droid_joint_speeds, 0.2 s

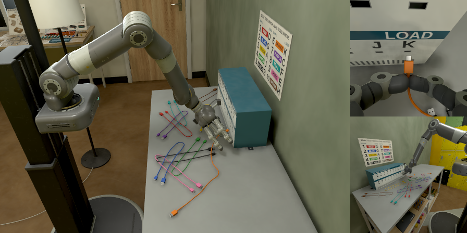R joints 7 56 21 107 56 -40 53, 742 56 68, 66 -13 -74, -11 -99 7, 0, tips 0 -11 159, 30 105 171, 0 8 162, -30 98 175. Torso joints 890. Base. Camera 510 -1015 893, 0 83 -55, 100 -4 -5

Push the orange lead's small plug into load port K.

[0.01, 0.05, -0.02, -0.07, -0.03, 0.04, -0.03, 1.00, 0.000, 0.000, 0.000, 0.000, 0.014, -0.008, 0.000, 0.005, 0.000, 0.000, 0.031, -0.013, 0.000, 0.000, 0.000, 0.00]
